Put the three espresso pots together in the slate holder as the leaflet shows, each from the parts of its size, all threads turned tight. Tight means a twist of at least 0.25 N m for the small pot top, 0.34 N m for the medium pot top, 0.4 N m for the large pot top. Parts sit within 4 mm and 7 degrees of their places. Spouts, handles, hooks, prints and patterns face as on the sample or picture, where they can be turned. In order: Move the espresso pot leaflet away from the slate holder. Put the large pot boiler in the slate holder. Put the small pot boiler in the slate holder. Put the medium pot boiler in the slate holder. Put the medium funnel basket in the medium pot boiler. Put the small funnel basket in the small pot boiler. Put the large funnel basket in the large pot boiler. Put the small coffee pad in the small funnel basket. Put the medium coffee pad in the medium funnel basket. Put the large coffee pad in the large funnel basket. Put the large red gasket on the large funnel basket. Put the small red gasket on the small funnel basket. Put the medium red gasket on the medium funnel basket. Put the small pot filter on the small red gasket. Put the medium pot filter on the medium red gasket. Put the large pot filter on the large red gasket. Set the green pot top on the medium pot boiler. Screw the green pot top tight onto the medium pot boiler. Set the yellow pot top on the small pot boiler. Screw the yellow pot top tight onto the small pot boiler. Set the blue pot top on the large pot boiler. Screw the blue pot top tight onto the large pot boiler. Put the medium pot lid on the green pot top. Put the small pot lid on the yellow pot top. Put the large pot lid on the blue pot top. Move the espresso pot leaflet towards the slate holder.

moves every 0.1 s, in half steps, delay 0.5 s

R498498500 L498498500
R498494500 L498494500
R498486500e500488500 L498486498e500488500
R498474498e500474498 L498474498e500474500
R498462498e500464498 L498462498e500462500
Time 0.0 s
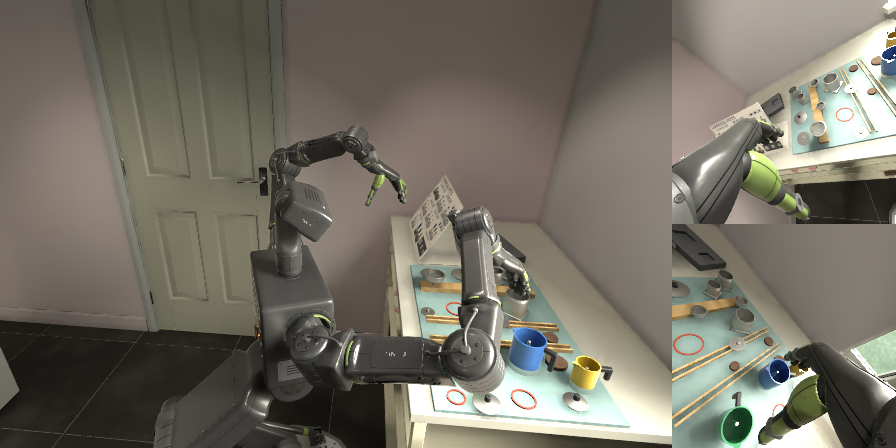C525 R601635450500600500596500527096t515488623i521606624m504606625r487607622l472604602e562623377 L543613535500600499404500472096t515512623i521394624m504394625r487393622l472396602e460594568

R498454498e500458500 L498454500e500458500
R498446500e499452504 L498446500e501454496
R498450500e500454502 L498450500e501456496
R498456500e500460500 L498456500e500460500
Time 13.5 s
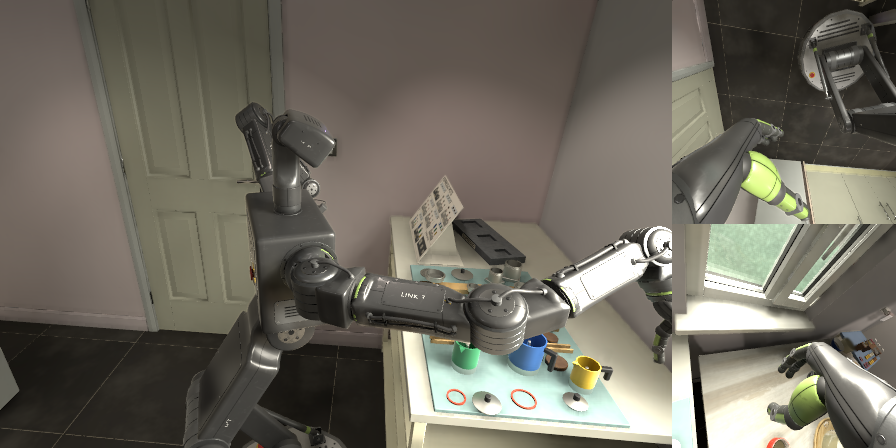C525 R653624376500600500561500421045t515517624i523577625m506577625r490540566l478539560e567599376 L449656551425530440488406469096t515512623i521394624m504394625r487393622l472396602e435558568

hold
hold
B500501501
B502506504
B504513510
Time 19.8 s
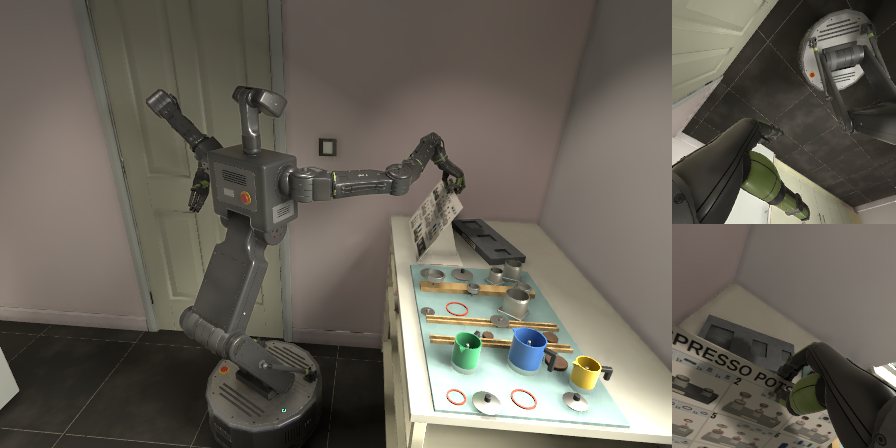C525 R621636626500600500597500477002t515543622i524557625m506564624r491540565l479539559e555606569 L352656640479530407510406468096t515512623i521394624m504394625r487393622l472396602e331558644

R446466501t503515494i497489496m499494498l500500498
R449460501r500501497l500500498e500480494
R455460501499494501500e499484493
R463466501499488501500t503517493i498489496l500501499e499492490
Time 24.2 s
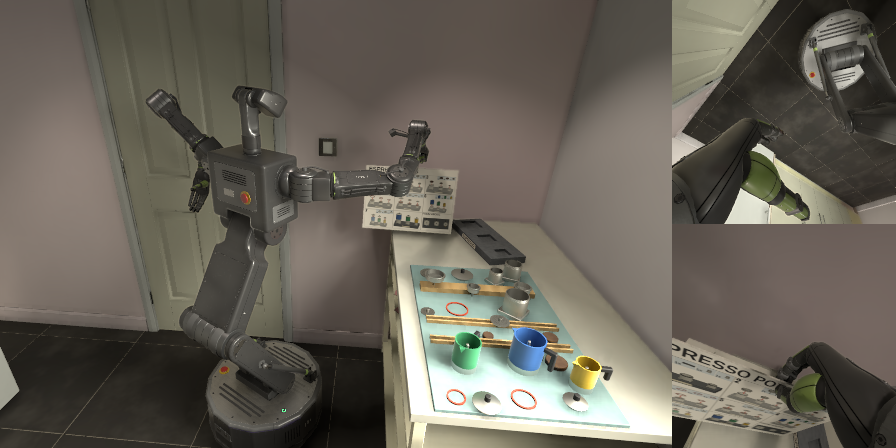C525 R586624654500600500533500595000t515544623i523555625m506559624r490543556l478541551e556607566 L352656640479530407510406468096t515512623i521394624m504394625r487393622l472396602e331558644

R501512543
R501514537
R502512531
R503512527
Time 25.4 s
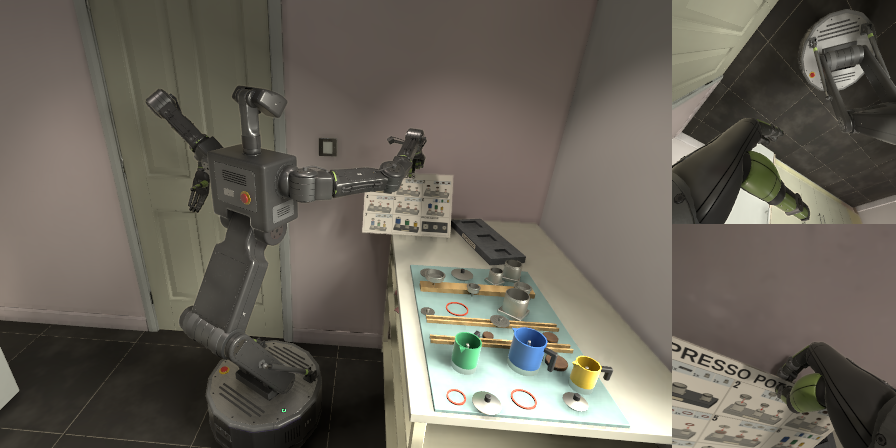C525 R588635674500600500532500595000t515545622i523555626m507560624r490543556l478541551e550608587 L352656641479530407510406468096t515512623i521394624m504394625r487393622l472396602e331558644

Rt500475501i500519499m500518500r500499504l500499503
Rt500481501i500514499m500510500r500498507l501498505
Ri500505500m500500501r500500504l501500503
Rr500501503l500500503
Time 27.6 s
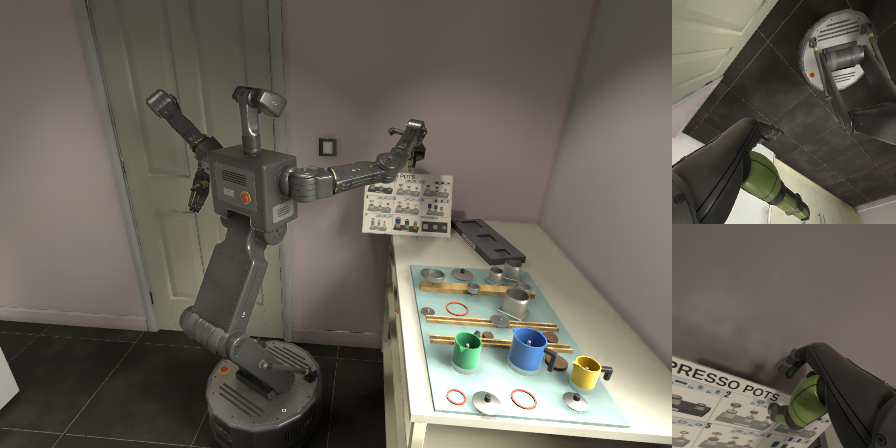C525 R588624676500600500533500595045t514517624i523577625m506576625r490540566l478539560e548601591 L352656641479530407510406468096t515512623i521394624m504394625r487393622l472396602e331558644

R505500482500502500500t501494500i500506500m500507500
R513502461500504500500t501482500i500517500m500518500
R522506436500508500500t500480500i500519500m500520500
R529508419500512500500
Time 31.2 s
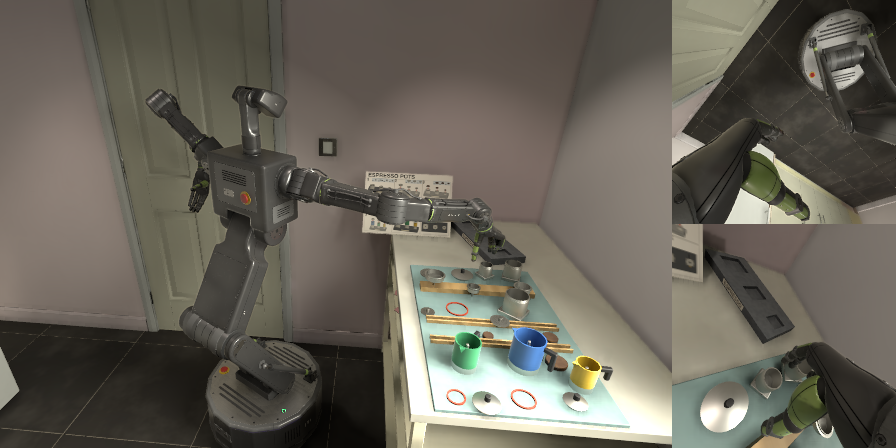C525 R634667550500600500582500557087t515496624i523597625m507598625r490540566l478539560e544609514 L352656640479530407510406468096t515512623i521394624m504394625r487393622l472396602e331558644

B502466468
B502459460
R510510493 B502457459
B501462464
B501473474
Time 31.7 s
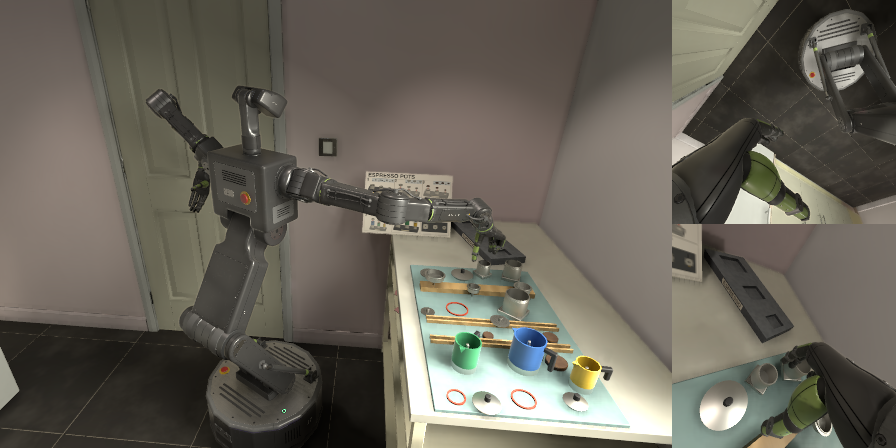C525 R635666547501600500583500555087t515496624i523597625m507598625r490540566l478539560e546609509 L354656641477530407509406468096t515512623i521394624m504394625r487393622l472396602e337558645

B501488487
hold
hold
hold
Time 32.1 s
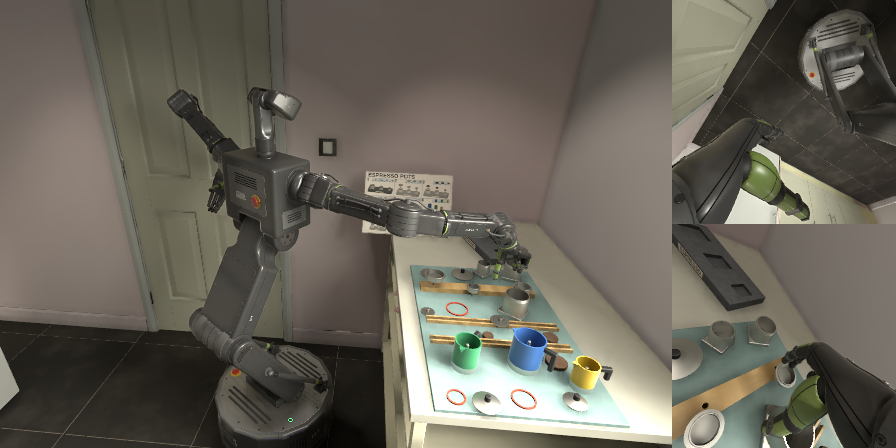C525 R646668511500600500589500545087t515496624i523597625m507598625r490540566l478539560e552608485 L378655638466530411506406466096t515512623i521394624m504394625r487393622l472396602e360558645

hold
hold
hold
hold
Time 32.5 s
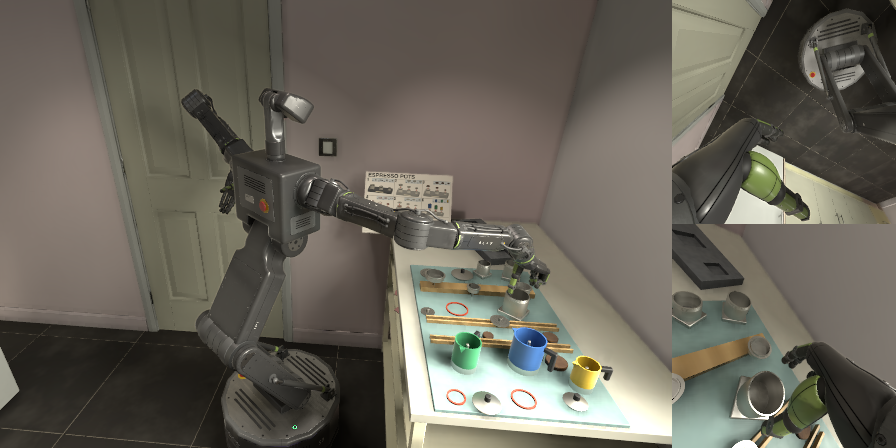C525 R646666501500600500591500542087t515496624i523597625m507598625r490540566l478539560e551608480 L383656638463530412504406466096t515512623i521394624m504394625r487393622l472396602e364558645

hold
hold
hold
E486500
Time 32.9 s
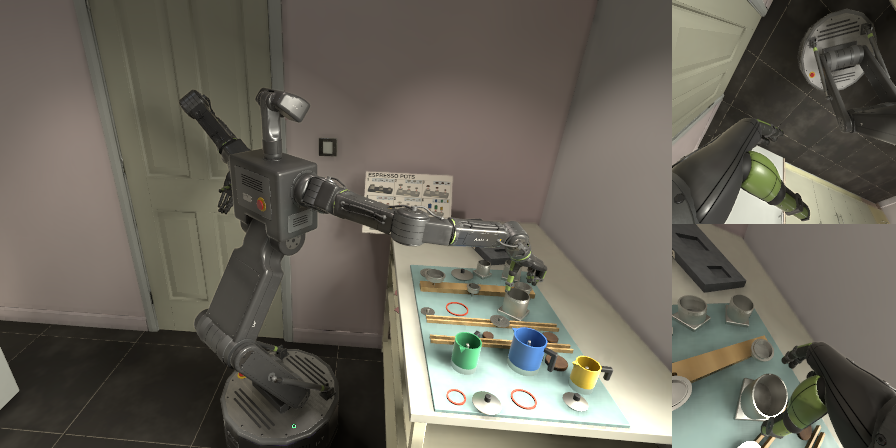C525 R647667501500600500591500542087t515496624i523597625m507598625r490540566l478539560e552609481 L384656637463530412505406466096t515512623i521394624m504394625r487393622l472396602e364558645

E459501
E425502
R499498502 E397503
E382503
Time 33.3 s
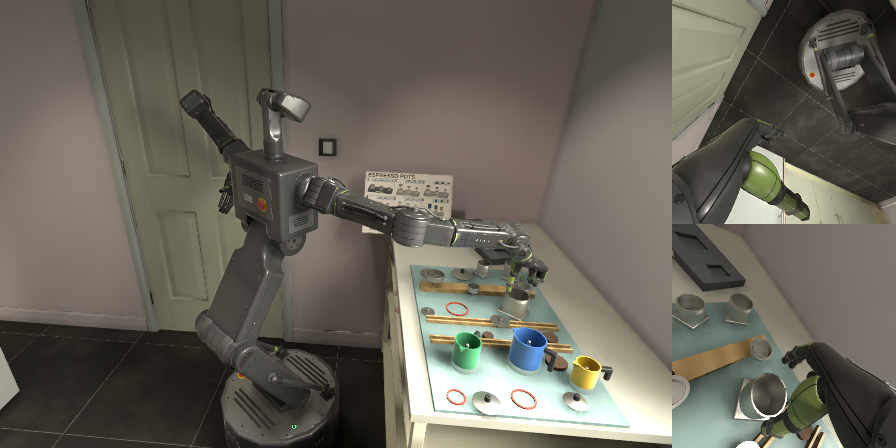C525 R646666502500600500591500542087t515496624i523597625m507598625r490540566l478539560e552608480 L383656637463530412504406466096t515512623i521394624m504394625r487393622l472396602e364558645

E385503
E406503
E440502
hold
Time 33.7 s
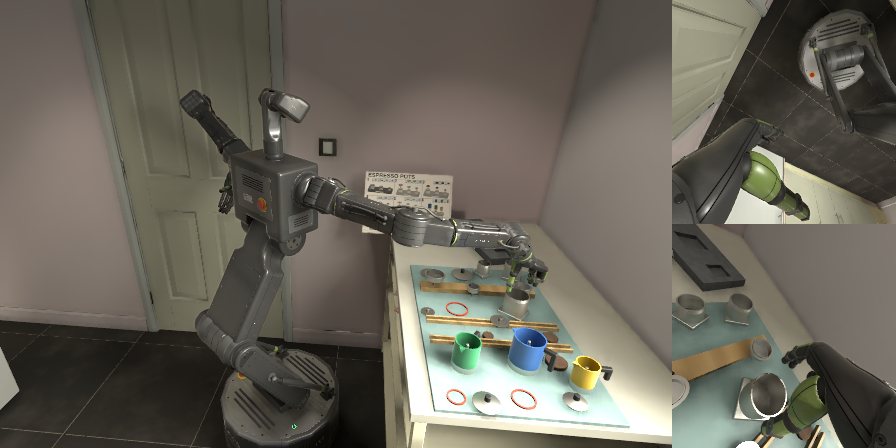C525 R647667501500600500591500542087t515496624i523597625m507598625r490540566l478539560e552609480 L384656637463530412504406466096t515512623i521394624m504394625r487393622l472396602e364558645

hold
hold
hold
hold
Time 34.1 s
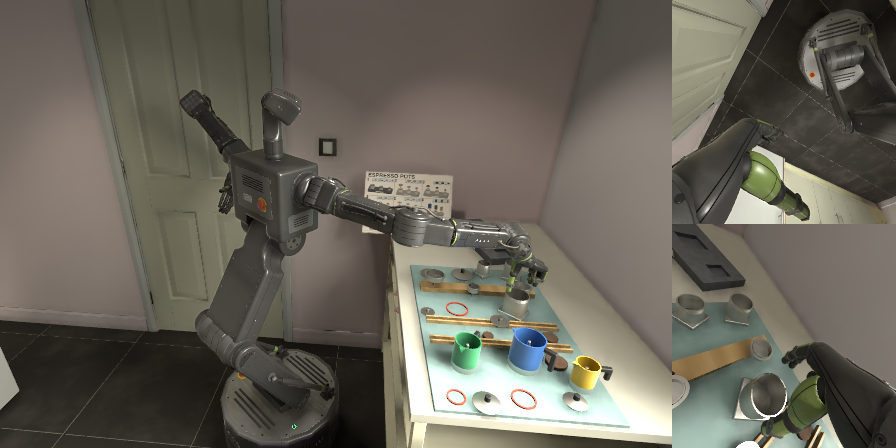C525 R647667501500600500591500542087t515496624i523597625m507598625r490540566l478539560e552609480 L384656637463530412504406466096t515512623i521394624m504394625r487393622l472396602e364558645

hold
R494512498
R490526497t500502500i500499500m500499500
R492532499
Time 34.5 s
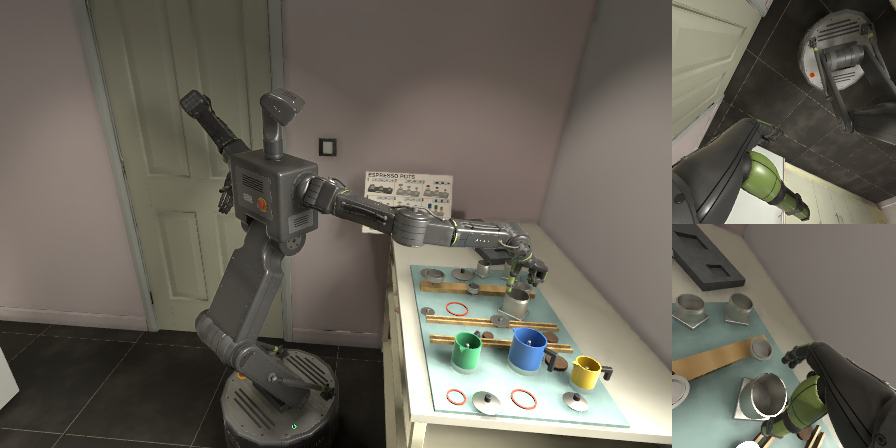C525 R647667501500600500591500542087t515496624i523597625m507598625r490540566l478539560e552609480 L384656637463530412504406466096t515512623i521394624m504394625r487393622l472396602e364558645

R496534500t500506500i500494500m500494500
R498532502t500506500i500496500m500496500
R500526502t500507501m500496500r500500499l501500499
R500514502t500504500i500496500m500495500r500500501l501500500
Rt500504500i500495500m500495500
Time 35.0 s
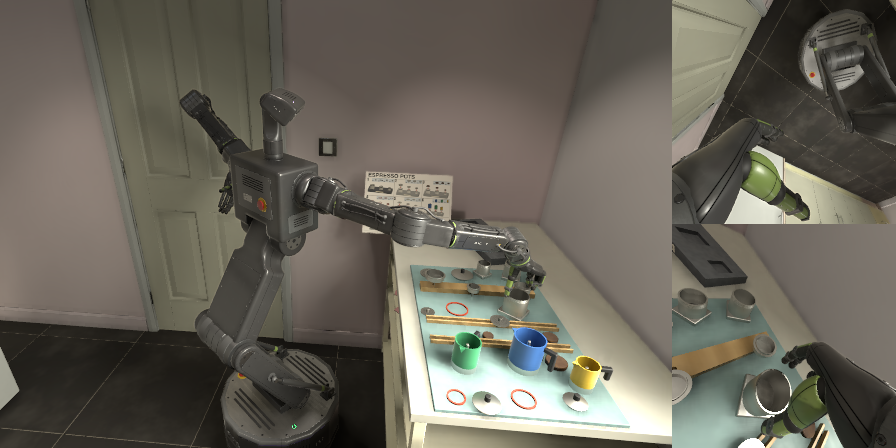C525 R645672501500600500591500542085t515497624i523597625m507597625r490540566l478539560e552609480 L384656637463530412504406466096t515512623i521394624m504394625r487393622l472396602e364558645

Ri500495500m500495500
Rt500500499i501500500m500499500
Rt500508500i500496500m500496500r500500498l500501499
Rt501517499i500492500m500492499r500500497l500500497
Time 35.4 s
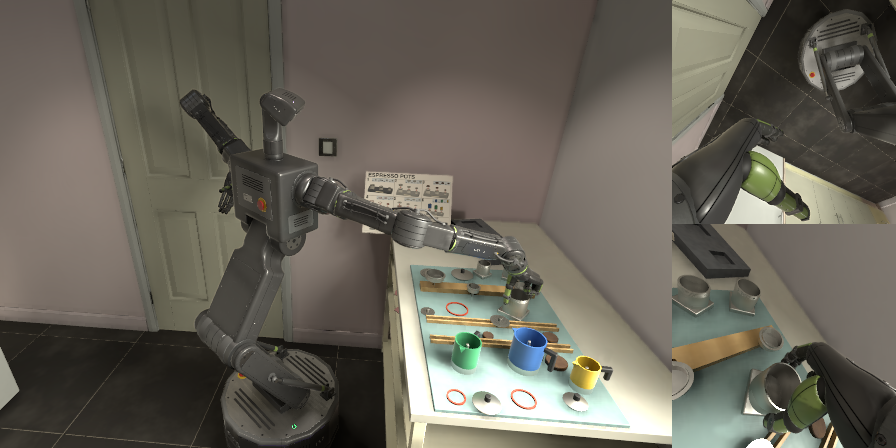C525 R646678501500600500591500542072t515505625i523592625m506591625r490540566l479539560e553610481 L384656637463530412504406466096t515512623i521394624m504394625r487393622l472396602e364558645

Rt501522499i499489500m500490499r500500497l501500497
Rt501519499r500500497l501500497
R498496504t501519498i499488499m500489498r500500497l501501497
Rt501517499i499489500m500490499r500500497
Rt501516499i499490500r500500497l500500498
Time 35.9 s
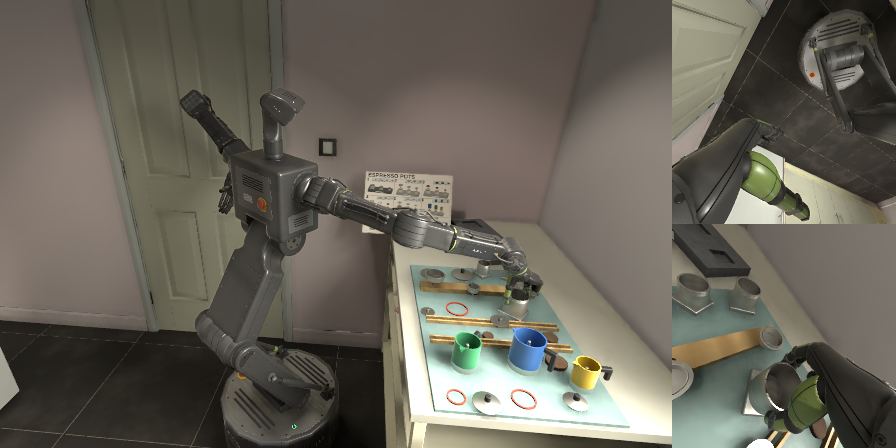C525 R646678501500600500591500542064t515508624i524588625m506587625r490540565l479539559e553610481 L384656637463530412504406466096t515512623i521394624m504394625r487393622l472396602e364558645

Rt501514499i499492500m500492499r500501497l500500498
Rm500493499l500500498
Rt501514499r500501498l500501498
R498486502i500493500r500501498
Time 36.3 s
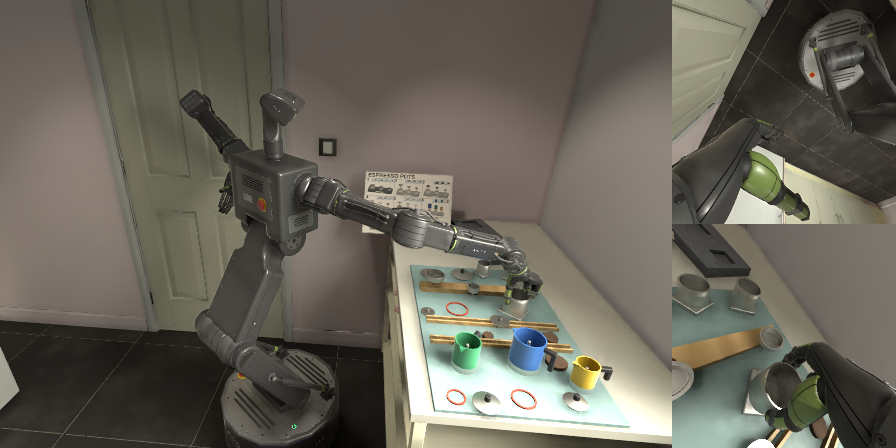C525 R645678501500600500591500542063t515509625i524587625m506586625r490540561l479540555e553610481 L384656637463530412504406466096t515512623i521394624m504394625r487393622l472396602e364558645

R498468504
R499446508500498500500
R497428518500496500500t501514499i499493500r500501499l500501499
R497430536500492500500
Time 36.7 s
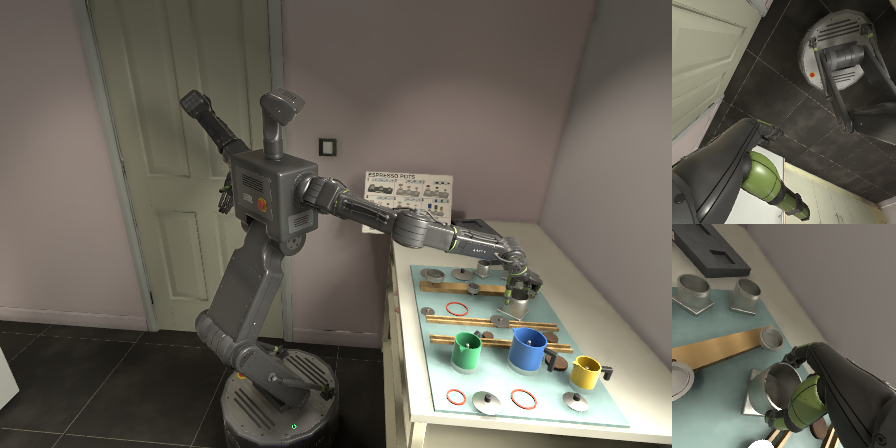C525 R646678501500600500591500542063t515508625i524587625m506586625r490541558l479540553e553610481 L384656637463530412504406466096t515512623i521394624m504394625r487393622l472396602e364558645

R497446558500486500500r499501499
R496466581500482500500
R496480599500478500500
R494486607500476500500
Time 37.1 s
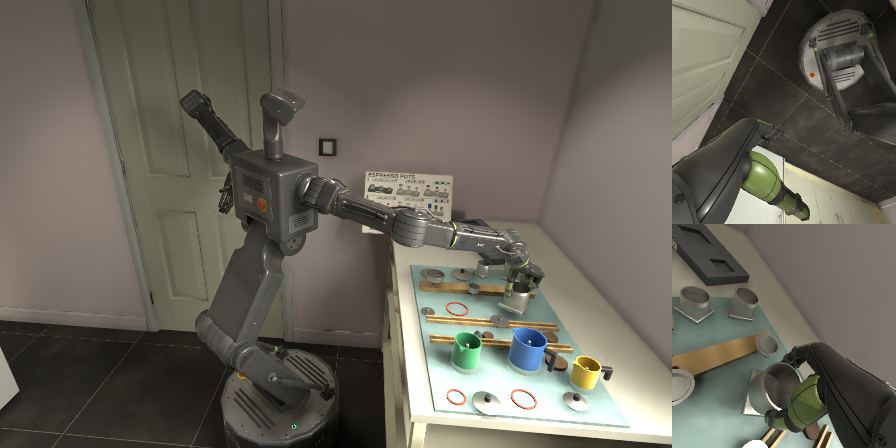C525 R645668503500600500590500544063t515508625i524587625m507586625r490542557l478541552e551608480 L384656637463530412504406466096t515512623i521394624m504394625r487393622l472396602e364558645

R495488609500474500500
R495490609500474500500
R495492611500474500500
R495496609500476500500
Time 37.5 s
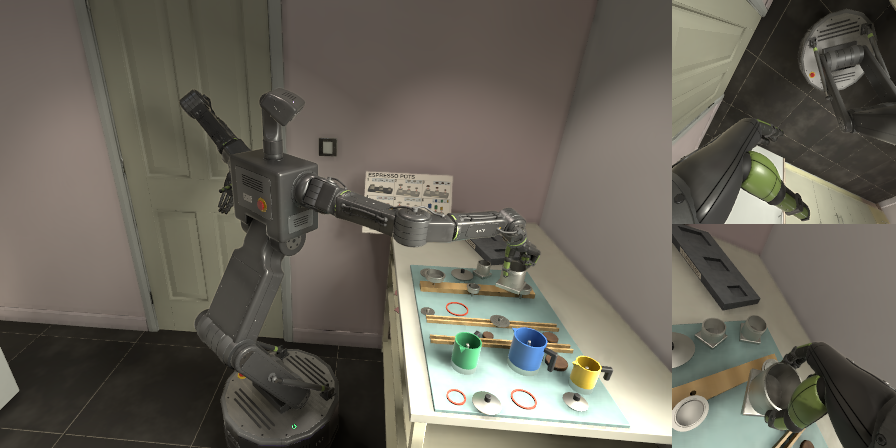C525 R645660519500600500584500555063t515508624i524587625m506586625r490542556l478542551e554610483 L384656637463530412504406466096t515512623i521394624m504394625r487393622l472396602e364558645

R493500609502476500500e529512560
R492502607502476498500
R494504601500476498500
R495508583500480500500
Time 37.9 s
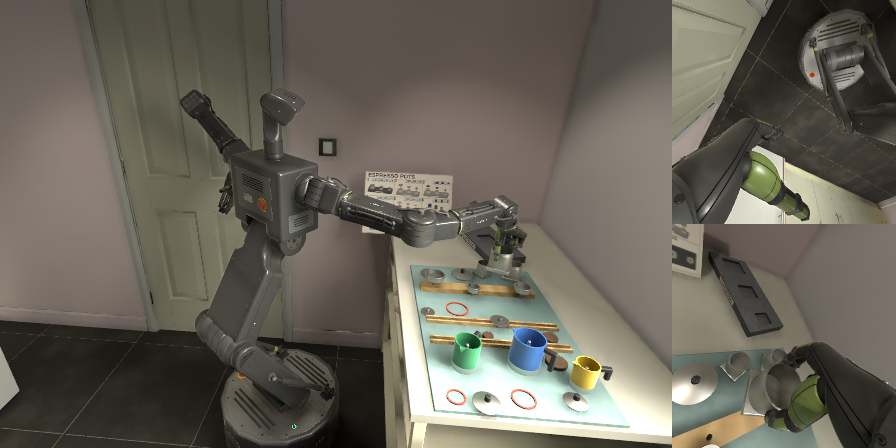C525 R644658543500600500571500570063t515508624i524587625m506586625r489542556l478542551e561614494 L384656637463530412504406466096t515512623i521394624m504394625r487393622l472396602e364558645

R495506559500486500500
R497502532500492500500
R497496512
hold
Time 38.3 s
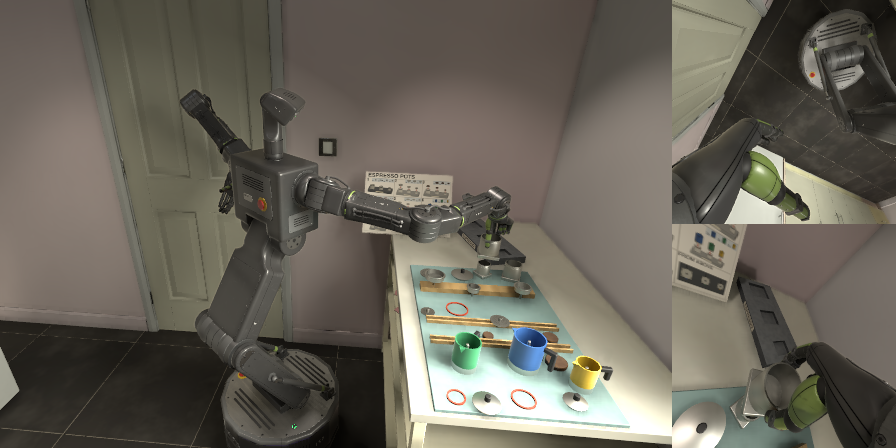C525 R643659567500600500557500582063t515508624i524587625m506586625r489542556l478542551e567617508 L384656638463530412505406466096t515512623i521394624m504394625r487393622l472396602e364558645

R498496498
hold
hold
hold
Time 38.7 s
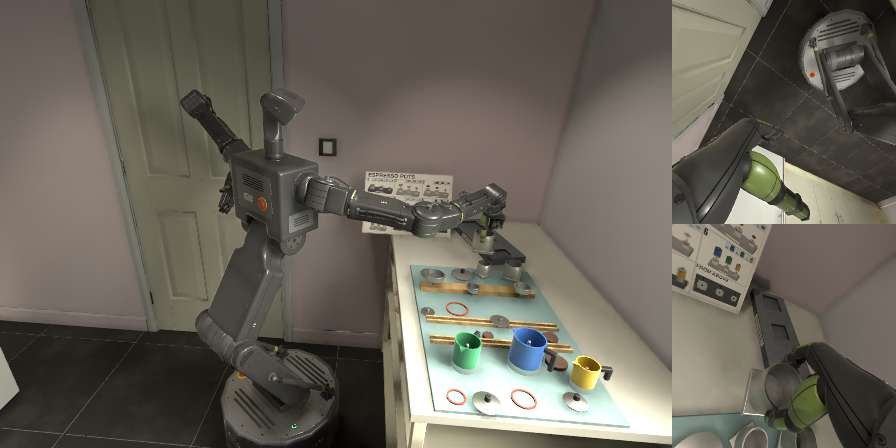C525 R643661576500600500551501586063t515508625i524587625m506586625r489542556l478542551e569618515 L384656638463530412505406466096t515512623i521394624m504394625r487393622l472396602e364558645

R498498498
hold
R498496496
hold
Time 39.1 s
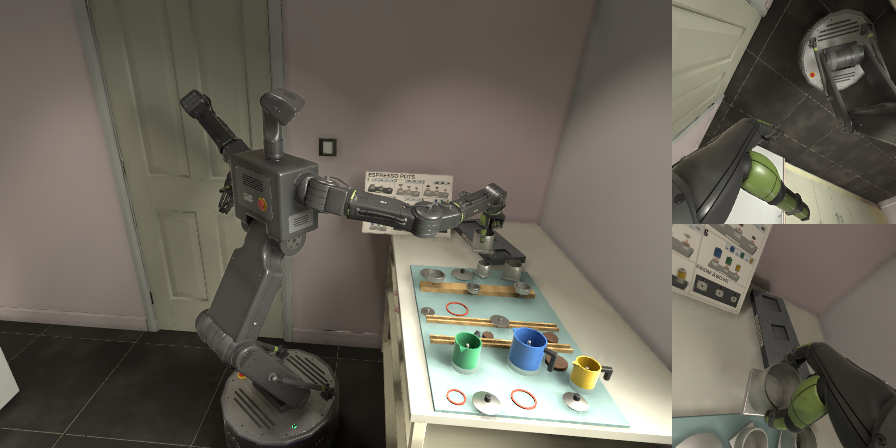C525 R643661575500600500551500586063t515508625i524587625m506586625r489542556l478542551e569618515 L384656638463530412505406466096t515512623i521394624m504394625r487393622l472396602e364558645

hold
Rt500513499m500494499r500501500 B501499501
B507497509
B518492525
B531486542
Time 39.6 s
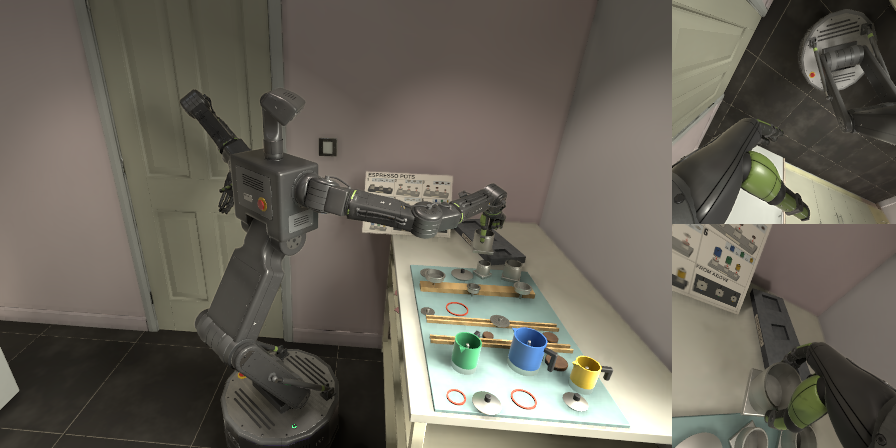C525 R643661575500600500551500586063t515508624i524587625m506586625r489542556l478542551e569619515 L384656638463530412505406466096t515512623i521394624m504394625r487393622l472396602e364558645

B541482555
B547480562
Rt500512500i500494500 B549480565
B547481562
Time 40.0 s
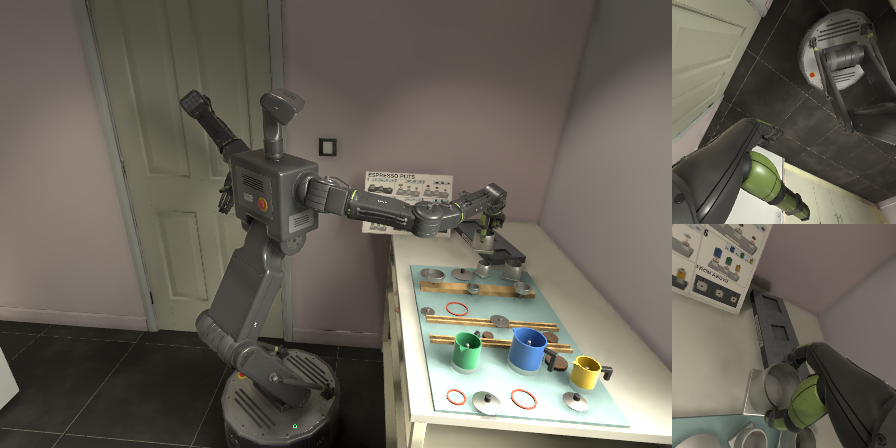C525 R644660579500600500549500587063t515508624i524586625m506586625r490543556l478542551e574619520 L383656637465530411505406466096t515512623i521394624m504394625r487393622l472396602e365558644

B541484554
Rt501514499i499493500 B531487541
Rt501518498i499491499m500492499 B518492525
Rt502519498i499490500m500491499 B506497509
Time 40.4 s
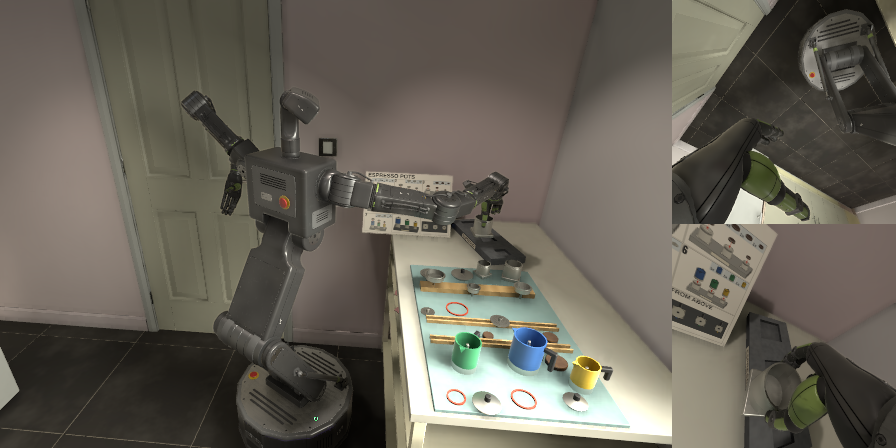C525 R658661622499600500534500594063t515508624i524586625m506586625r490543556l478542551e600619554 L392656633481530406511406468096t515512623i521394624m504394625r487393622l472396602e371558636

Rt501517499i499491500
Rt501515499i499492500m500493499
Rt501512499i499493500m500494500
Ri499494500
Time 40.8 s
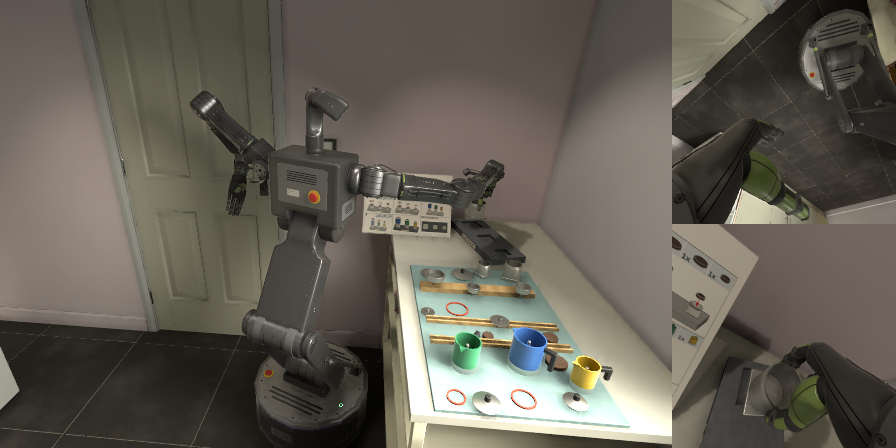C525 R664661661499600499519501598063t515508625i524586625m507586625r490543556l478542551e614618579 L398656632495529405516406470096t515512623i521394624m504394625r487393622l472396602e377557631

Rt501511500m500495500
hold
Rt501510500i500495500
Rt501512499i500494500
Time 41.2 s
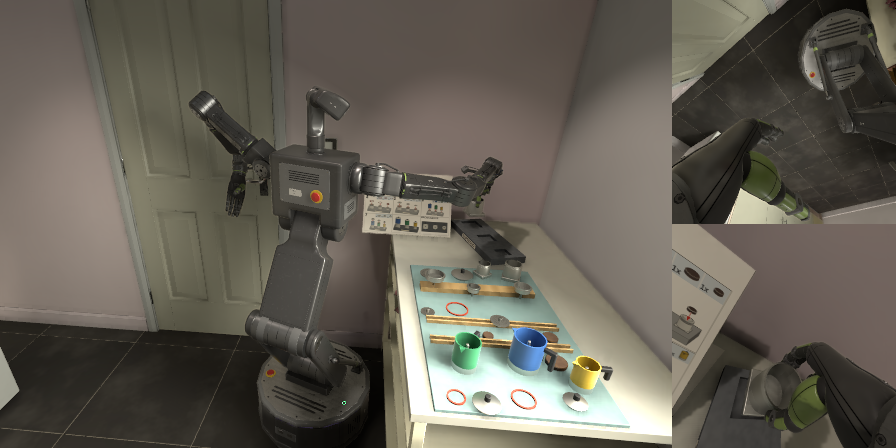C525 R663660660500600500519500598063t515508624i524586625m507586625r490543556l478542551e614618579 L397656630496530405516406470096t515512623i521394624m504394625r487393622l472396602e377558631

Rt501515499i499493500m500493499
R498500499i499492500
R498516499t500514499i499493500
R499528498t500513499m500494499
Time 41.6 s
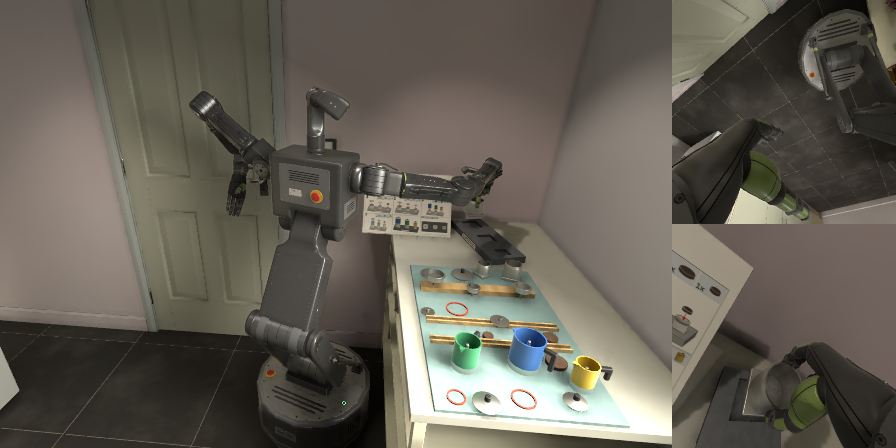C525 R663661662500600500518501598064t515508625i524587625m507586626r490543556l478542551e614619580 L398656632496530405516406470096t515512623i521394624m504394625r487393622l472396602e377558632

R497530495t500512499
R497524495i499494500m500495499
Rt501511500
Rt501510500i500495500
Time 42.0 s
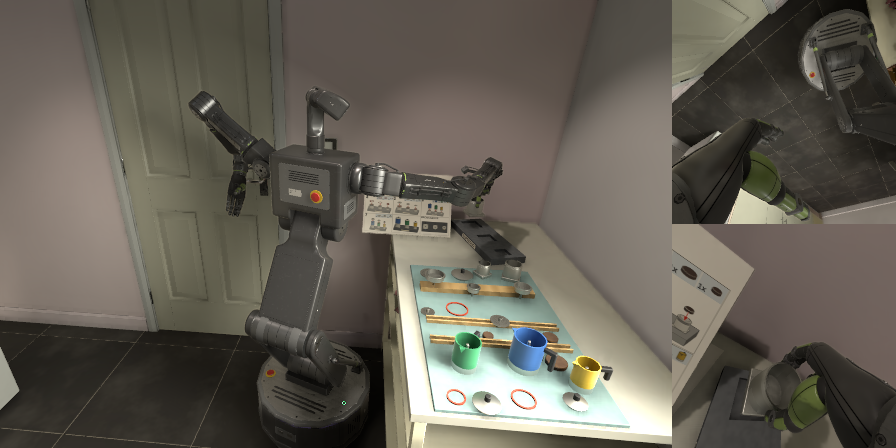C525 R663661661500600500519500598063t515508624i524587625m507586626r490543556l478542551e614619579 L398656631496530405516406470096t515512623i521394624m504394625r487393622l472396602e377558632

R498496499
Rt500512500i500494500
R498500499t500513499
R497512497501498498500t500514499i499493500m500494499
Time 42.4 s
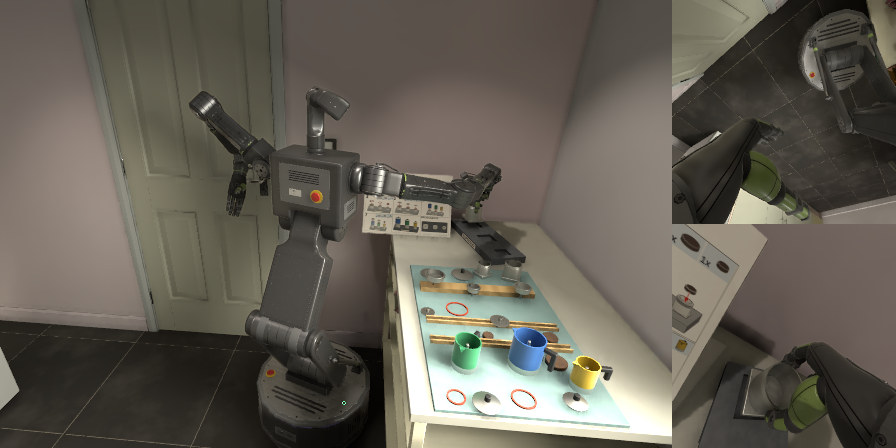C525 R663668660500600500519500598063t515508624i524587625m506586625r490543556l478542551e614621579 L398656631496530405516406470096t515512623i521394624m504394625r487393622l472396602e377558632

R497522495501496498500
R497524495t501513499
R497520497t501512500i499494500
R498518499
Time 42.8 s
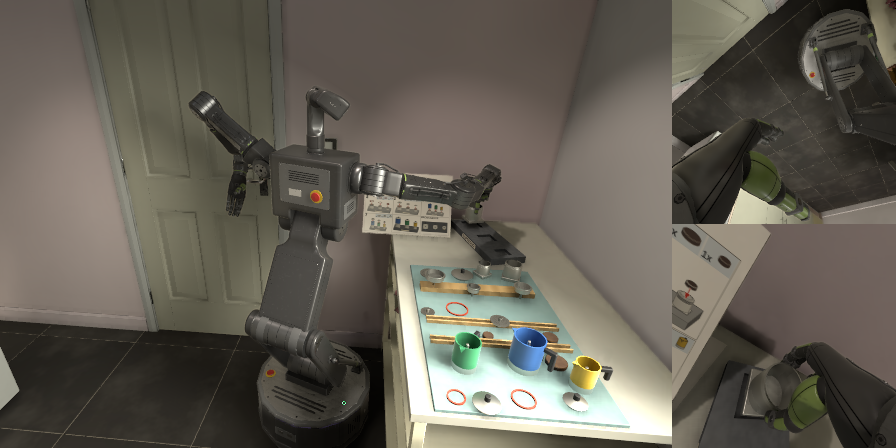C525 R663668661500600500518500598063t515508624i524586625m506586625r490543556l478542551e614621579 L398656631496530405516406470096t515512623i521394624m504394625r487393622l472396602e377558632

R499514498t501511500m500495500
R499506498t500513499
Rt501516499i499492500m500493499
hold
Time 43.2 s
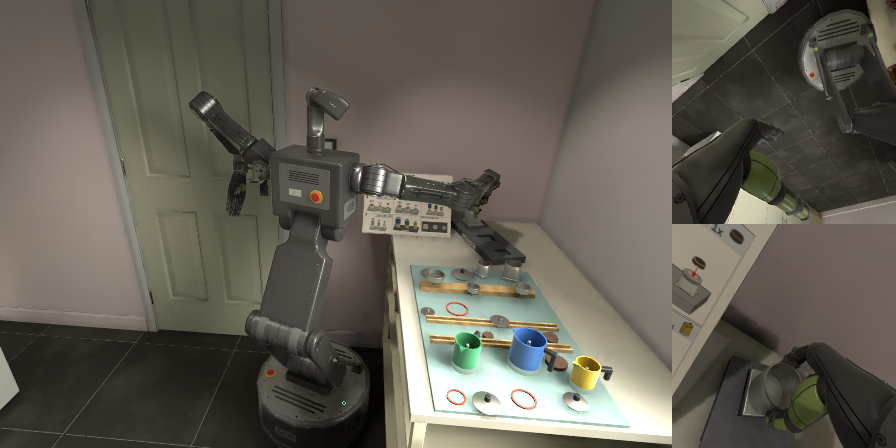C525 R663674660501600500517500599063t515508624i524586625m506586625r490543556l478542551e613624578 L398656631496530405516406470096t515512623i521394624m504394625r487393622l472396602e377558632

hold
R498498499t500510500i500495500m500495500
Rt500502500i500499500m500499500
Rt500499500i500502500m500502500
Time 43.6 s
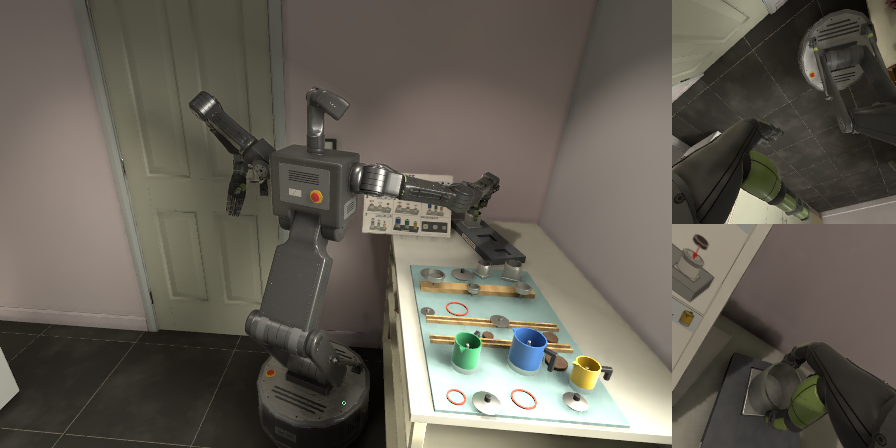C525 R663676660501600500517500599063t515508624i524587625m506586625r490543556l478542551e613625579 L398656631496530405516406470096t515512623i521394624m504394625r487393622l472396602e377558632

Rt500497500i500504500m500504500
Rt500494500i500506500m500506500r500499501l500500501
Ri500504500r500498503l500499504
Ri500501500r500499503l500499503
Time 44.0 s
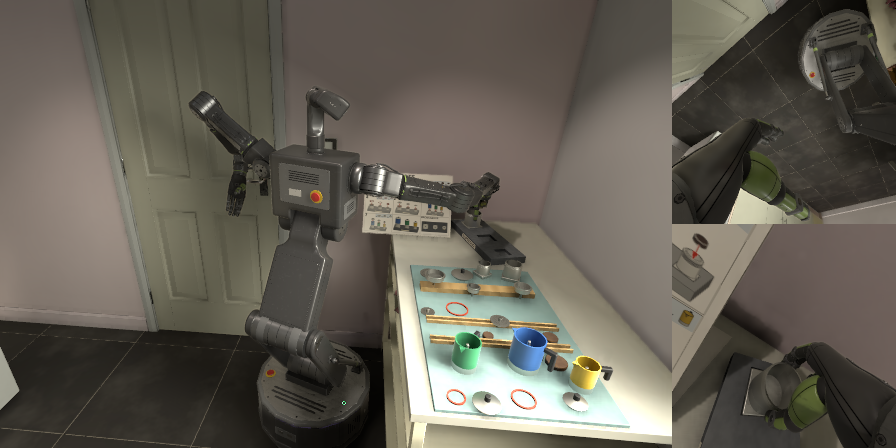C525 R663676660501600500517500599065t515507625i524587625m506586626r490543556l478542551e613625579 L398656631496530405516406470096t515512623i521394624m504394625r487393622l472396602e377558632

Rt500499500r500499506l501498505
R499496498t500496500i500503500m500503500r500499505l500500503
R499494498t500497500r500500504l500500503
R498486499r500500502l501500502
R498474499r500500502l501500501
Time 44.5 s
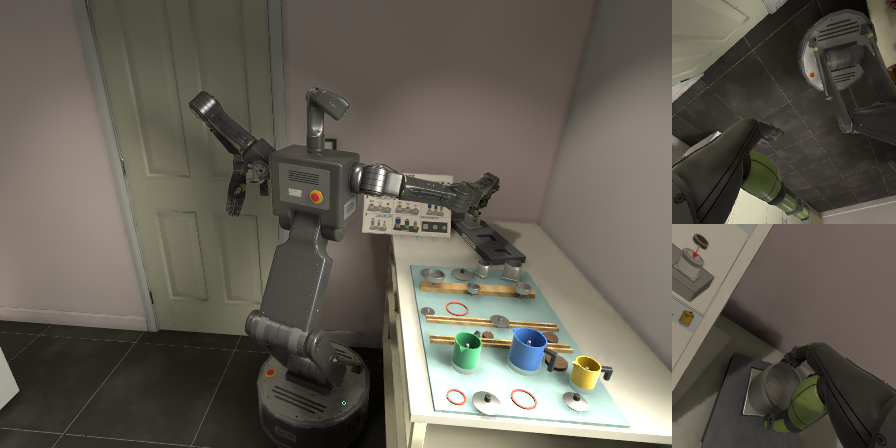C525 R663676660501600500517500599076t515502625i524593626m506592626r490542558l478541553e613625579 L398656631496530405516406470096t515512623i521394624m504394625r487393622l472396602e377558632

R497460497t500508500i500492500m500495500r500499502l501499502
R492446490t500510500i500490500
R485446479500496500500t500504500i500496500m500495500
R470464459502492501500t500504500i500497500m500495500
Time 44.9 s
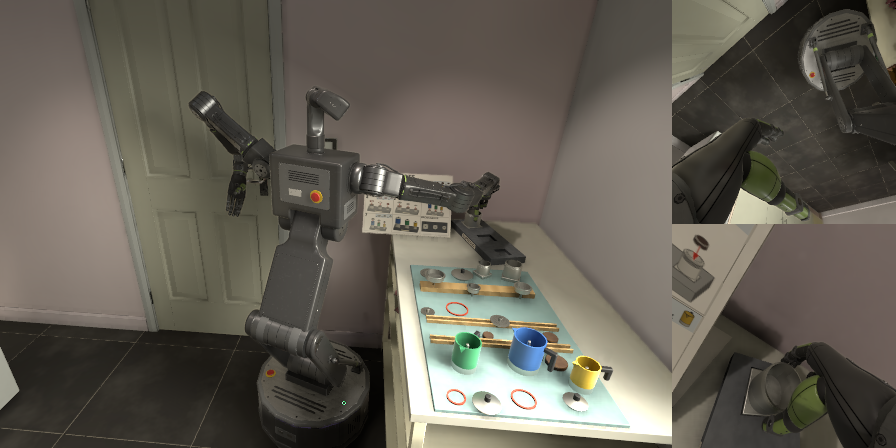C525 R663676660501600500517500599082t515498625i524595626m506595626r490541564l478540557e613624579 L398656631496530405516406470096t515512623i521394624m504394625r487393622l472396602e377558632

R456484440500488500500t501500500i499500500m500499500
R448498425499486502500t500507500i499496500m500498500r500500499l500500499
R441504420499484502500t500501500i500500499r501500500l501500500
R440506417500482500500t500508500i500496500m500494499r500500499l500500499
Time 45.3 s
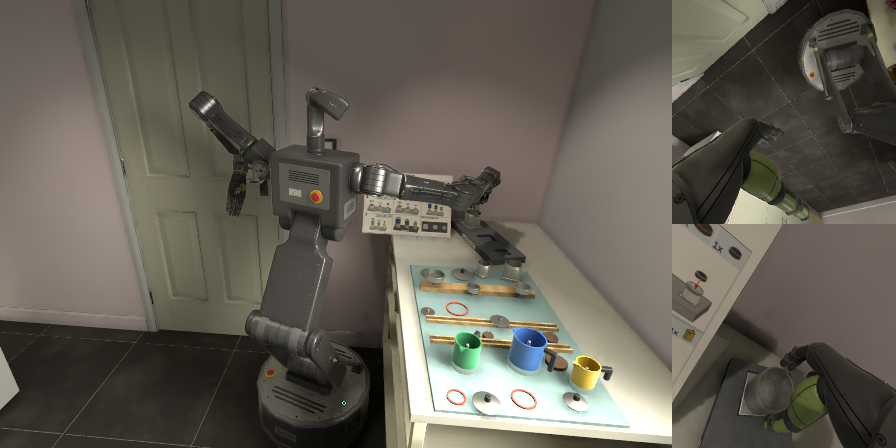C525 R662667659501600500516500599068t515506625i524587626m506591626r490540566l479539560e614621575 L398656631496530405516406470096t515512623i521394624m504394625r487393622l472396602e377558632

R441508420499484502500t500498500i501501500m500498500r500500501l500500501
R444508426499486502500
R452508435499486502500
R465504453499490502500
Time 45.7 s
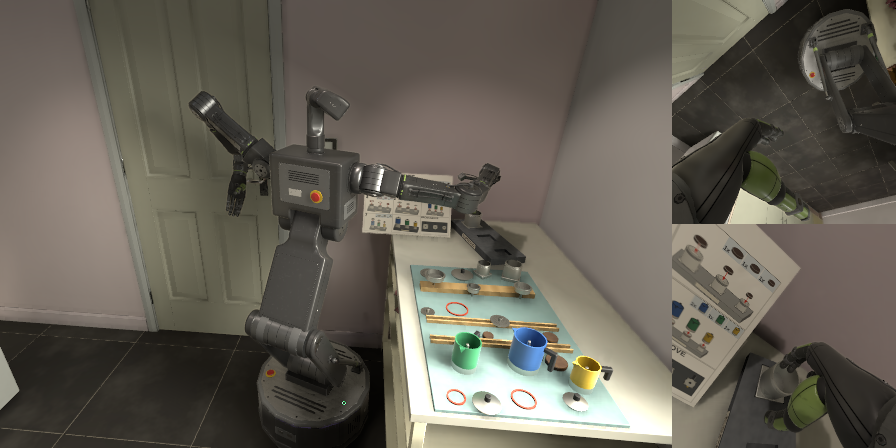C525 R652664645501600500507500600063t515509625i523585626m506588626r490540566l479539559e613616555 L398656631496530405516406470096t515512623i521394624m504394625r487393622l472396602e377558632

R479502471499494502500
R489502487
hold
R499498502500500500500
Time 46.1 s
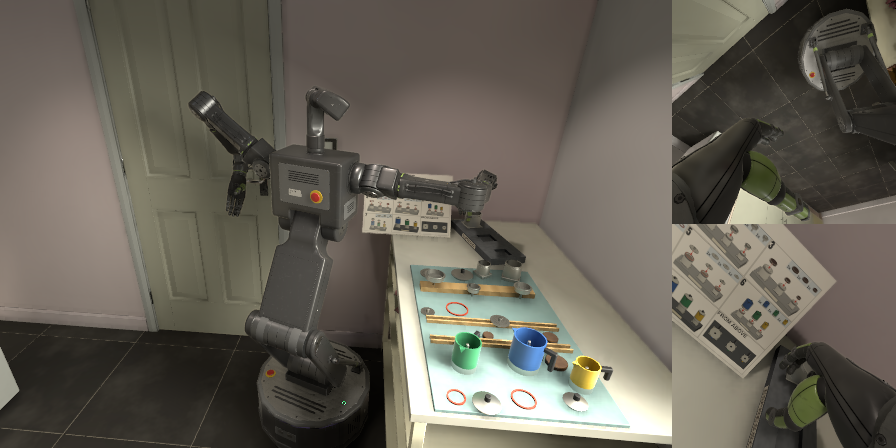C525 R640666628501600500495500600062t515509625i524586625m506585625r490540566l479539560e609605538 L398656631496530405516406470096t515512623i521394624m504394625r487393622l472396602e377558632

hold
R499498502 B500500498
B498499488
B494497472
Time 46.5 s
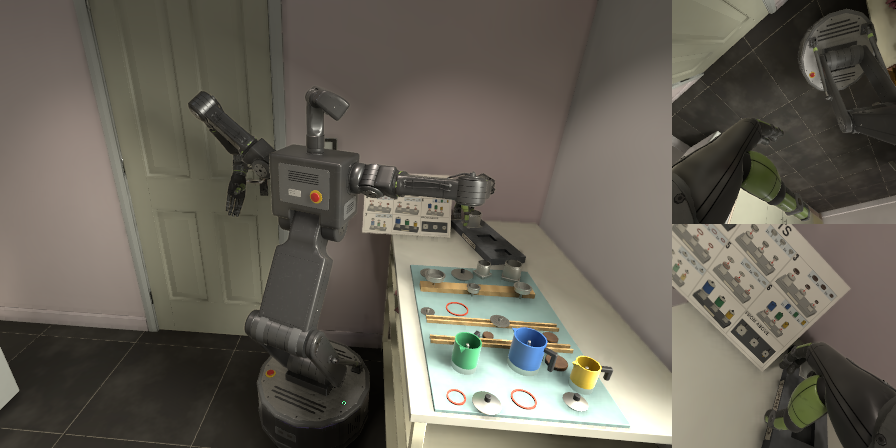C525 R636667623500600500491500600063t515508625i524586625m506585626r490540566l479539560e607602535 L398656631496530405516406470096t515512623i521394624m504394625r487393622l472396602e377558632

B491495456
B489493444
B487493437
B486493435
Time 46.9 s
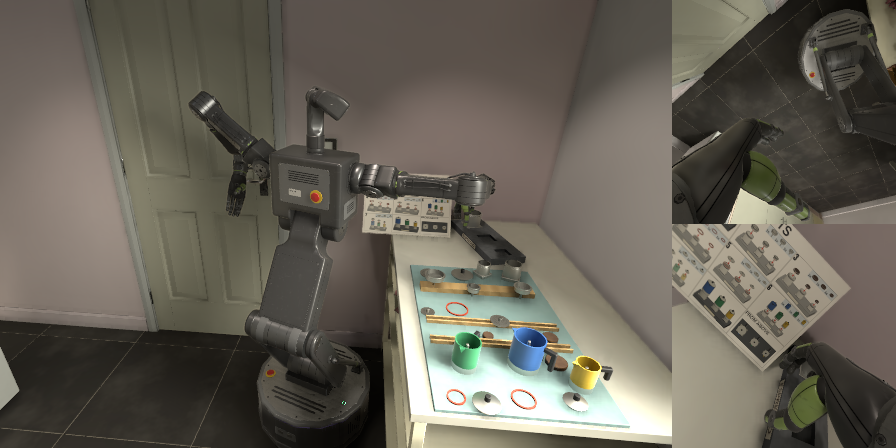C525 R636667621500600500493500600063t515508625i524586625m506585626r490540567l479539560e606602533 L399656632494530405515406470096t515512623i521394624m504394625r487393622l472396602e377558633

B487493439
B490494448
B493496462
B496498479
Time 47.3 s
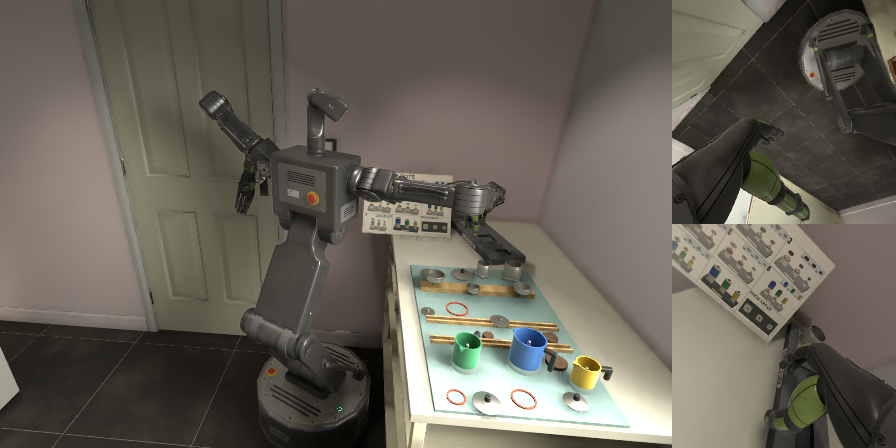C525 R641667590500600500509500600063t515508625i524586625m506585626r490540567l479539560e597602508 L408656639479530407510406468096t515512623i521394624m504394625r487393622l472396602e387558643

hold
hold
hold
hold
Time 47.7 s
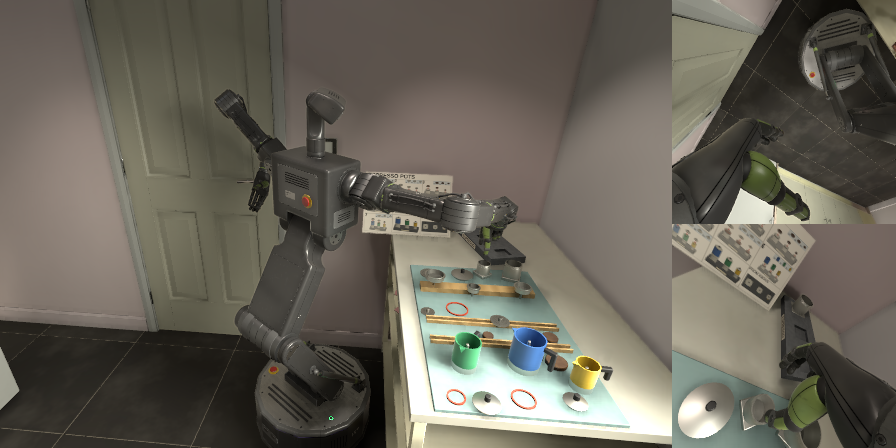C525 R639667558500600500525500597063t515508625i524586625m506585626r490540567l479539560e583602486 L417656645464530412505406466096t515512623i521394624m504394625r487393622l472396602e398558653

hold
R498510498
R498520498
R500524498
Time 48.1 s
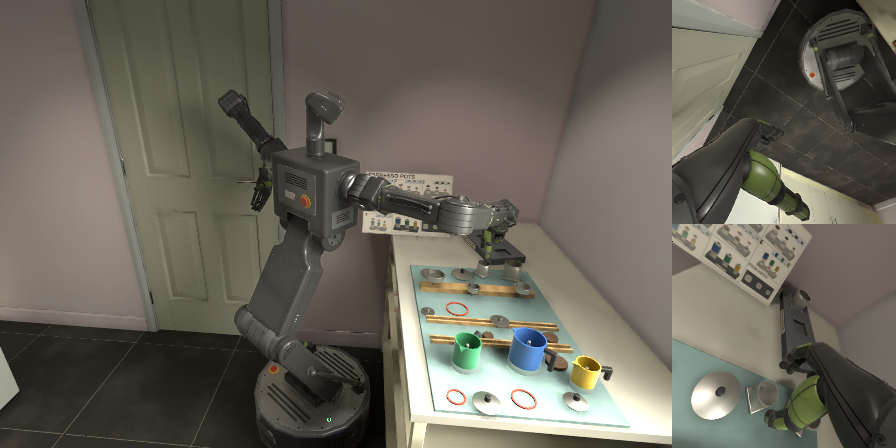C525 R639667557500600500526500597063t515508625i524586625m506585626r490540567l479539560e582602484 L418656646463530412505406466096t515512623i521394624m504394625r487393622l472396602e398558653

R500522500
R498512500
hold
hold
